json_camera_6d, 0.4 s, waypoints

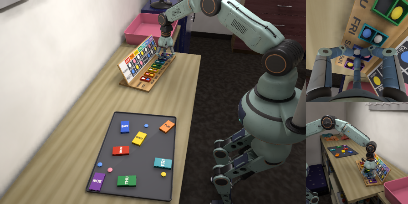R 77 -284 1447, 0 78 63, -87 -31 38, 18, tips 0 -17 133, 15 9 132, -14 9 132. Base. Camera 741, 0 -77 -64
{"arm": {"position": [0.077, -0.284, 1.447], "rotation": [-0.491, 0.550, -0.676, -0.871, -0.308, 0.382], "gripper": 0.018, "thumb": [0.000, -0.017, 0.133], "index": [0.015, 0.009, 0.132], "middle": [-0.014, 0.009, 0.132]}, "base": [0.000, 0.000, 0.000]}

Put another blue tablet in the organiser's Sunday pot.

{"arm": {"position": [0.077, -0.284, 1.445], "rotation": [-0.491, 0.550, -0.676, -0.871, -0.308, 0.382], "gripper": 0.024, "thumb": [0.000, -0.020, 0.133], "index": [0.018, 0.010, 0.132], "middle": [-0.017, 0.010, 0.132]}, "base": [0.000, 0.000, 0.000]}
